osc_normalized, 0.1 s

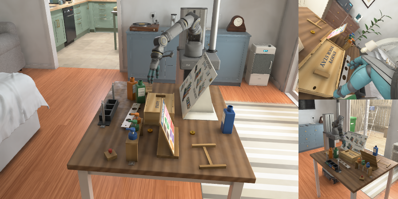R 622 -281 178, 0 1 -100, 93 -36 0, 73, tips 13 -3 105, 18 82 106, 3 82 106. Base. Camera 1919 -211 692, -89 -7 -44, -8 100 1

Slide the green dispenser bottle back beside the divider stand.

[-0.046, -0.073, 0.002, -0.002, -0.001, -0.160, -0.84, 0.000, 0.000, 0.000, 0.000, 0.000, 0.000, 0.000, 0.000, 0.000, 0.000, 0.000, 0.000]
